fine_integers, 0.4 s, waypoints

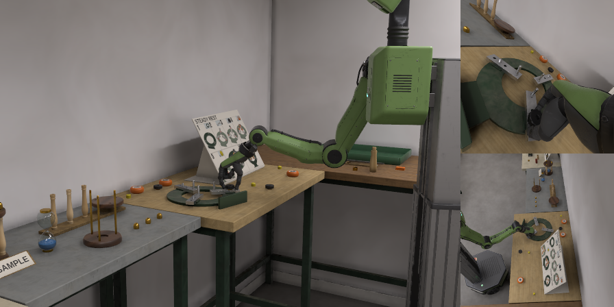R 600 -199 37, 0 0 -100, 99 -13 0, 21, tips 15 21 125, 15 70 125, 7 44 69, -10 42 62. Base. Camera 377 1797 537, 11 -98 -18, -99 -11 1
59977,-19935,3683,-23648,-20675,-29,2119,1457,2101,12472,1524,6997,12543,666,4443,6923,-1014,4209,6189,0,0,0

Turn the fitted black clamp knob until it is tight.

59971,-20127,3598,-23672,-20626,-1,1055,-501,2942,12482,3366,6225,12559,664,4442,6890,-1012,4208,6198,-2,0,-4
